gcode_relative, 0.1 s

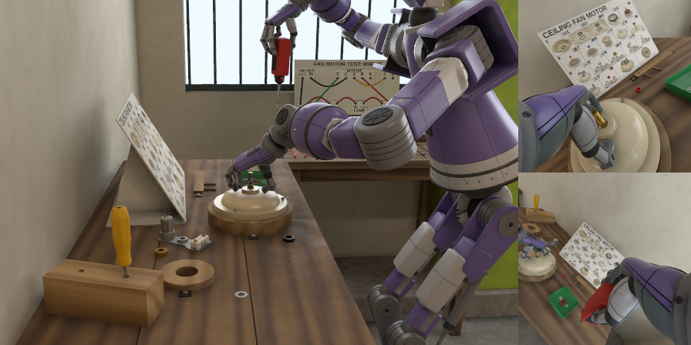R 388 -298 393, 1 0 -100, 97 24 1, 36, tips 16 13 124, 24 63 126, 4 65 124, -10 43 55. L 492 46 77, -3 -20 -98, -98 21 -1, 37, tips 14 -11 111, 15 -84 114, 6 -43 70, -10 -42 60. Base. Camera 574 1307 509, -8 -95 -29, -100 8 1

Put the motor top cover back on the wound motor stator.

T1 G91 G1 X0.0 Y0.0 Z0.0 A0.0 B0.0 C0.0 S21.3
T2 G91 G1 X-0.9 Y-0.7 Z9.1 A0.0 B0.0 C0.0 S45.2
T2 M100 (index) 0.5 0.9 0.1
T2 M100 (ring) 0.0 0.2 1.2
